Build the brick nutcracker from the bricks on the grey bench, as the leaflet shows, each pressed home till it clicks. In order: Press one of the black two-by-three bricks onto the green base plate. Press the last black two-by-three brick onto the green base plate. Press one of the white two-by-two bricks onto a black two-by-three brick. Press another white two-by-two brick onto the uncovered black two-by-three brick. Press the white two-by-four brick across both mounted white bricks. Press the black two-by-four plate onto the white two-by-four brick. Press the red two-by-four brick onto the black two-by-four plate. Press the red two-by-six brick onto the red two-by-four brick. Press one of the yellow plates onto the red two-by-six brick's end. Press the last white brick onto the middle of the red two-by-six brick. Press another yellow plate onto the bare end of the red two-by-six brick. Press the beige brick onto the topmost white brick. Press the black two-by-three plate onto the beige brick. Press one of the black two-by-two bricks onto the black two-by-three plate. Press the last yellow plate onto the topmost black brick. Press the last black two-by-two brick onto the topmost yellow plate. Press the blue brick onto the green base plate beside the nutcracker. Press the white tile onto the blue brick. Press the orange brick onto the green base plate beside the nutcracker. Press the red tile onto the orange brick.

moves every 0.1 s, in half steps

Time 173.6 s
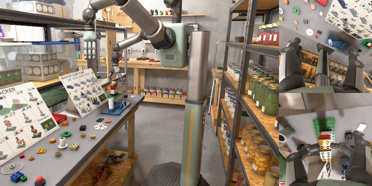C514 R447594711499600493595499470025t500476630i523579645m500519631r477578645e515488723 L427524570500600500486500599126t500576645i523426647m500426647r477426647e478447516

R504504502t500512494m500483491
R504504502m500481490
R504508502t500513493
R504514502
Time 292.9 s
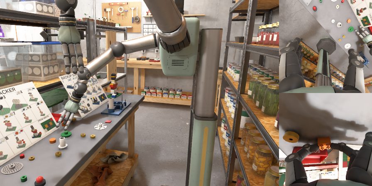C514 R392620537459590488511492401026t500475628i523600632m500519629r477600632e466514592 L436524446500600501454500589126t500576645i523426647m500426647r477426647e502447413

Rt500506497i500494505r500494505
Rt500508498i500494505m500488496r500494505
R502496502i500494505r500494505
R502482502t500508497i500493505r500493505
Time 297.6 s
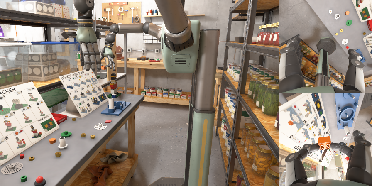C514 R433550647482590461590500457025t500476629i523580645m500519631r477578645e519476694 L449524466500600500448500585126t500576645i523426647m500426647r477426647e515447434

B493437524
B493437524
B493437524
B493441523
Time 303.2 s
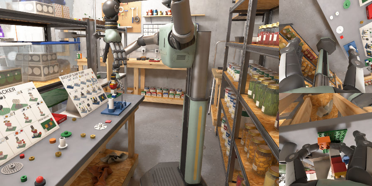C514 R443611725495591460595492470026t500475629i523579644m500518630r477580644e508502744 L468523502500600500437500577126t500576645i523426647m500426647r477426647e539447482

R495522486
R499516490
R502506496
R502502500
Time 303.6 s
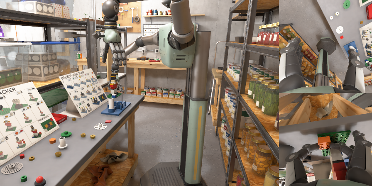C514 R441616723497592461595491472025t500475630i523579645m500518630r477578645e505503743 L467524502500600500437500578126t500576645i523426647m500426647r477426647e539447482

R502502500
R502504500
R504506500
R506512500502500500500
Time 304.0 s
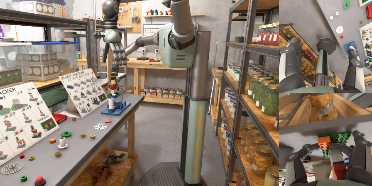C514 R441617723497592461595491472026t500475629i523579645m500519630r477578645e505504742 L468524502500600500437500577126t500576645i523426647m500426647r477426647e539447482

R508518501502500498500t500507497i500499500m500489495
R508520501502500496500t500509496m500487494
R510522501t500510496m500486494
R512522503t500511495m500484493
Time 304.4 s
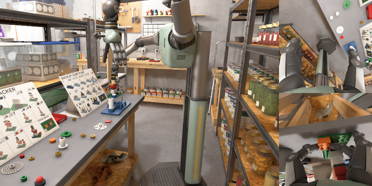C514 R441618723498593462595491472026t500475628i523577645m500519628r477578645e504504742 L468524501500600501437499577126t500576645i523426647m500426647r477426647e539447482

R512520503t500512495m500482493
Rt500513495m500481493
hold
R510518503t500510497m500486495
R508506501500500498500t500503499m500495499
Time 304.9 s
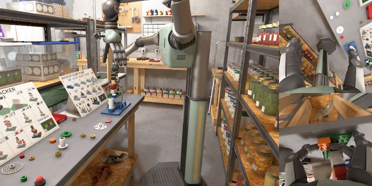C514 R442618723498593462595491472026t500475628i523578645m500519628r477578645e504505742 L468524501500600501437499577126t500576645i523426647m500426647r477426647e539447483

R504494498498500500500t500499500m500499500
R502492498498500502500m500501500
Rt500499500
Rt500499500m500502500
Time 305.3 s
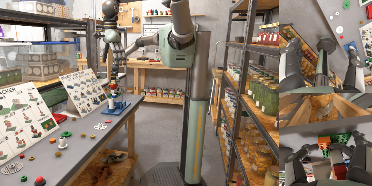C514 R442617723497592462595491472028t500474628i523578645m500519628r477578645e505504742 L467523502500600500437500578126t500576645i523426647m500426647r477426647e539447483

R502492498t500497500m500503500
R502480498t500495500i500508496m500507501r500508496
R502466500t500496500i500514493r500514492
R504450500500498500500t500499501i500514492m500505502r500514492
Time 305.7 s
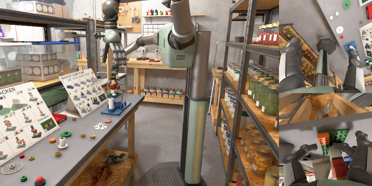C514 R442612723497592462596491472038t500470628i523587640m500525629r477587640e507502743 L467524502500600500437500577126t500576645i523426647m500426647r477426647e539447482

R504432498500496500500t500502501i500516490m500502501r500513491
R508414495500494500500t500499501i500512491m500503501r500511492
R509398491500492500500t500499500i500509493r500509493e521464513
R509390483500490498500e515466507
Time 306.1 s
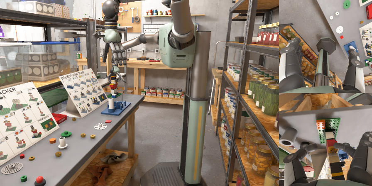C514 R443592722498592462597492476040t500470629i523599632m500528630r477600631e513496747 L468523502500600500437500577126t500576645i523426647m500426647r477426647e539447482

R510388473500490498500i500504496r500503497e512470505
R509392461500490498500
R504400446500492500500
R502432422502494500500i500504496
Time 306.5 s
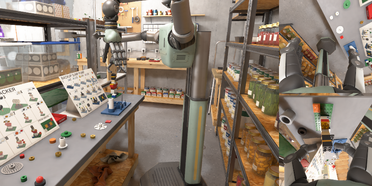C514 R444570712500593462598493483041t500470629i523599632m500528631r477602629e516490748 L468524502500600500437500577126t500576645i523426647m500426647r477426647e539447482

R499460398i500504496
R500486386502498498500
R504504381502500500500e463486481
R508516379502502502500
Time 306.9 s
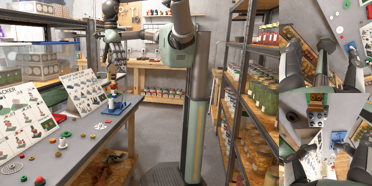C514 R445569687501594465598492483041t500469629i523599632m500528631r477602629e510488745 L467524502500600500437500577126t500576645i523426647m500426647r477426647e539447483

R510520379
R511522377500502502500
R512522379502502502500
R510520381
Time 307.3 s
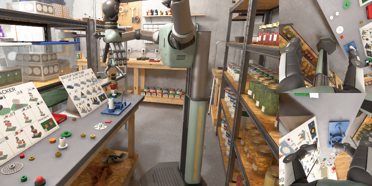C514 R447574660500594467598493482041t500469629i523599632m500528631r477602629e498487738 L468524502500600500437500577126t500576645i523426647m500426647r477426647e539447483

R510522379500502500500e425496437
R510522379502502502500
R510522381
R510520381502500502500
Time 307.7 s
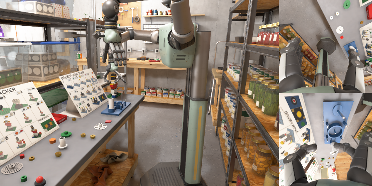C514 R449579633500595468598494481041t500469629i523599632m500528631r477602629e482488722 L468524502500600500437500577126t500576645i523426647m500426647r477426647e539447482

R512522379e431508403
R510522381502500502500e439508398
R510520383e446516394
R510520381502500502500e454518383
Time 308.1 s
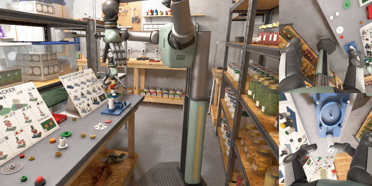C514 R451584606499596470598495480041t500469629i523599632m500528631r477602629e469490699 L467523502500600500437500577126t500576645i523426647m500426647r477426647e539447482

R512526379e461516380
R510530383502500502500
R508530385
R509538393502500502500
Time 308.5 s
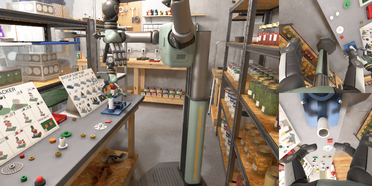C514 R453591580499596472598496480041t500469629i523599632m500528631r477602629e463495672 L468524501500600501437500577126t500576645i523426647m500426647r477426647e539446482

R507542397
R507544405500498502500
R506542415500498502500
R505542429
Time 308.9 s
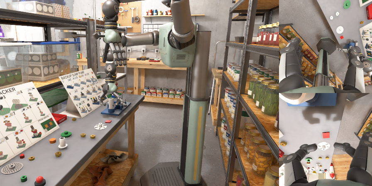C514 R455601559499596474598496481041t500469629i523599632m500528631r477602629e465503648 L468524501500600500437500577126t500576645i523426647m500426647r477426647e539446482

R504542448
R504540466
R503536482
R500528494
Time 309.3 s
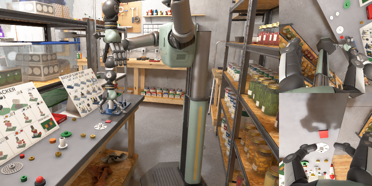C514 R455609552499596474598496481041t500469629i523599632m500528631r477602629e469509638 L468524501500600501437500577126t500576645i523426647m500426647r477426647e539446482

R502518500
R502508502
R502504504
hold
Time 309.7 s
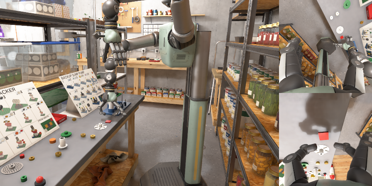C514 R455612551498596473598496481041t500469629i523599632m500528631r477602629e470511637 L468524502500600501437500578126t500576645i523426647m500426647r477426647e539446482

hold
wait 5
R500498504
hold
R502498504e500494494
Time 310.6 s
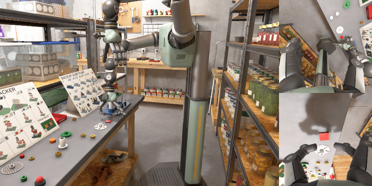C514 R455613552498596473598496481041t500469629i523599632m500528631r477602629e470511637 L468524502500600501437500577126t500576645i523426647m500426647r477426647e539446482

hold
hold
R498508502
R496520502502498500500
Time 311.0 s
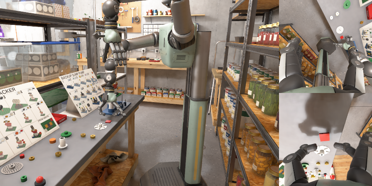C514 R455613552498596473598497481041t500469629i523599632m500528631r477602629e470511637 L468524502500600501437500577126t500576645i523426647m500426647r477426647e539447482

R500528502
R502532502
R502530504
R500522504t500503500i500503497m500498500r500501500
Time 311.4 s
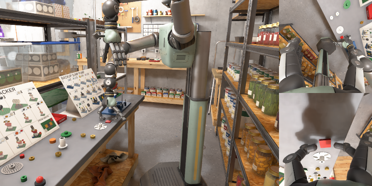C514 R455621552499597475598496482041t500469629i523599632m500528631r477602629e471515635 L468524501500600501437500577126t500576645i523426647m500426647r477426647e539447482

R500514502t500506500m500495500
R502506502
Rm500495500
Rt500503500m500495500
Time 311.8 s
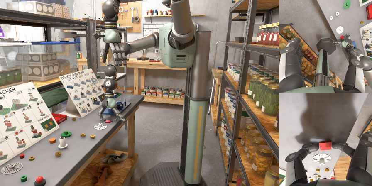C514 R455623552499597474598497482031t500475629i523599633m500523630r477603629e472516634 L468524502500600501437500577126t500576645i523426647m500426647r477426647e539447482

Rm500495500
Rt500502500
Rt500499500m500499500
Rt500501499i500503498m500495498r500498501
Ri500501499r500496503
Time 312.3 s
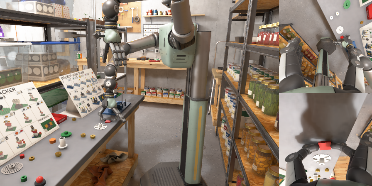C514 R455622552499597474598497482027t500475629i523599632m500520630r477601630e472516634 L468524502500600501437500577126t500576645i523426647m500426647r477426647e539447482

R500484502t500503499i500499500m500494498r500496503
R502468504t500504499i500498502r500495504
R507452508i500495504
R515442515t500505498i500494505m500494498r500495504
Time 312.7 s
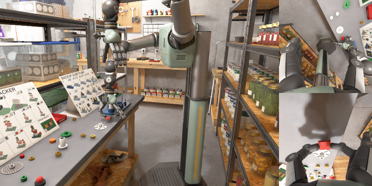C514 R455615553498597474598497482025t500476629i523596635m500519630r477596634e470513637 L468524501500600501437500577126t500576645i523426647m500426647r477426647e539447482

R530438534500492500500t500505498m500493497r500493505
R546440555500482500500i500494504
R557448574500474500500r500493504e477454576
R562454588500470498500t500506498i500496503m500492497r500493504e480458580
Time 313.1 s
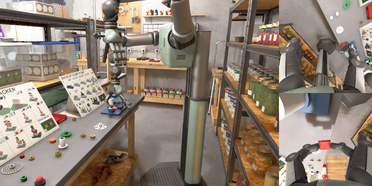C514 R464604563501597474600498494025t500476629i523590639m500519630r477590638e465503650 L468524502500600501437500577126t500576645i523426647m500426647r477426647e539446482

R561458598500466498500t500506497i500495503m500491496r500493504e486458589
R557462602500466498500t500507497m500490496r500494504
R548468609500468498500t500508496i500499501m500488494r500494503
R536480616502470498500i500498501m500487494r500494503
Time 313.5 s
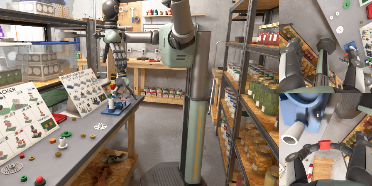C514 R475596586507596475598498518025t500476629i523586642m500519631r477582643e463495671 L468524502500600501437500577126t500576645i523426647m500426647r477426647e539447482

R523486621502472500500
R513492625502476500500t500509496i500499500e522478611
R509494624500480498500i500499500e532478610
R505494624500480498500i500498501
